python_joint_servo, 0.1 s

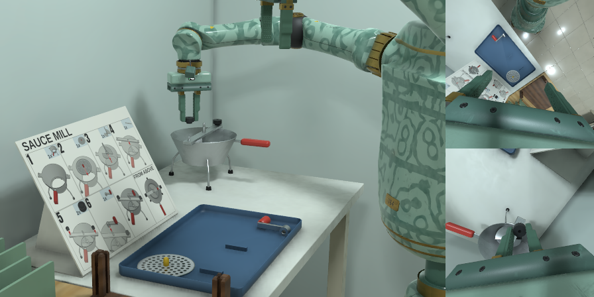R joints 115 66 -119 67 -109 101 -127, 483 -549 212, 0 1 -100, 100 8 0, 25. L joints 138 1 -100 68 -89 122 -155, 410 -35 472, 0 0 -100, 0 100 0, 110. Torso joints 385. Base. Camera 841 1307 612, -23 -94 -25, -97 23 1
right.servo_j([2.011, 1.153, -2.071, 1.176, -1.906, 1.768, -2.220])
right.gripper.move(0.025)
left.servo_j([2.414, 0.012, -1.738, 1.190, -1.549, 2.135, -2.707])
left.gripper.move(0.110)
torso.move(0.385)
base.move(0.000, 0.000, 0.000)

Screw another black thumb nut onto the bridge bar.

right.servo_j([1.987, 1.147, -2.076, 1.137, -1.894, 1.745, -2.330])
right.gripper.move(0.001)
